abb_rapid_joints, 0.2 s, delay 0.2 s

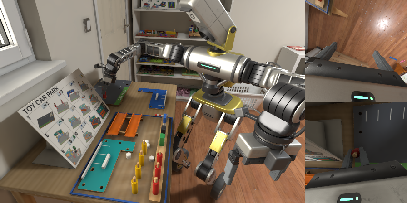R joints 114 97 -117 112 -113 77 63, 376 -516 97, 27 -26 -93, -71 -71 -1, 21. L joints 108 46 -96 66 99 -102 69, 531 347 241, 0 -1 -100, -75 66 0, 110. Torso joints 286. Base. Camera 901 355 613, -64 -57 -51, -67 74 2
T_ROB_R: MoveAbsJ [113.5,96.9,-117.2,111.7,-113.3,76.6,63.3], vmax, fine, tool0;
T_ROB_R: g_MoveTo 20.7;
T_ROB_L: MoveAbsJ [108.1,46.4,-95.7,65.7,98.6,-101.8,68.6], vmax, fine, tool0;
T_ROB_L: g_MoveTo 110.0;
Set_torso [286.4];
Set_base [0.0,0.0,0.0];

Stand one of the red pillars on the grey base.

T_ROB_R: MoveAbsJ [113.7,88.4,-120.7,88.9,-108.3,70.4,58.9], vmax, fine, tool0;
T_ROB_R: g_MoveTo 0.0;
T_ROB_L: MoveAbsJ [108.2,46.3,-95.7,65.6,98.6,-101.8,68.5], vmax, fine, tool0;
